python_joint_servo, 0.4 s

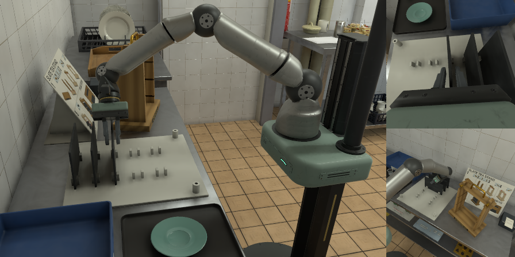R joints 23 54 11 72 31 68 61, 662 -45 119, 2 61 -79, 100 -3 0, 22. Torso joints 584. Base. Camera 671 949 650, -24 -86 -45, -97 25 2
arm.servo_j([0.393, 0.936, 0.187, 1.254, 0.533, 1.184, 1.072])
arm.gripper.move(0.022)
torso.move(0.584)
base.move(0.000, 0.000, 0.000)

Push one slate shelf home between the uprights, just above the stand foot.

arm.servo_j([0.393, 0.928, 0.187, 1.256, 0.533, 1.189, 1.076])
arm.gripper.move(0.000)
